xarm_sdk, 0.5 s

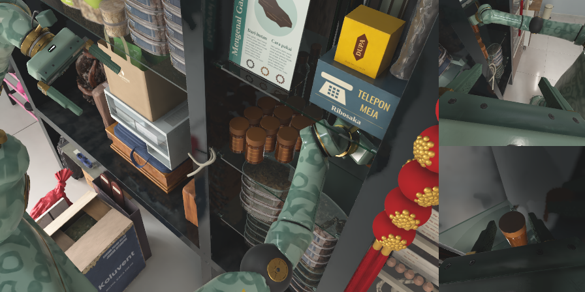R 816 -310 1170, 85 -35 -40, -38 -93 0, 62. L 379 146 1341, 25 -81 -52, -96 -17 -21, 110. Camera 81 -466 1871, 49 45 -74, 68 -74 0
right.set_servo_cartesian([816.0, -309.8, 1169.9, 179.3, -66.5, -21.6])
right.set_gripper_position(479)
left.set_servo_cartesian([378.9, 145.8, 1341.0, -157.9, -55.8, -98.7])
left.set_gripper_position(850)

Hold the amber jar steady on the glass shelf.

right.set_servo_cartesian([822.5, -311.5, 1134.2, 180.5, -76.3, -21.3])
left.set_servo_cartesian([378.8, 145.7, 1340.9, -157.9, -55.8, -98.8])
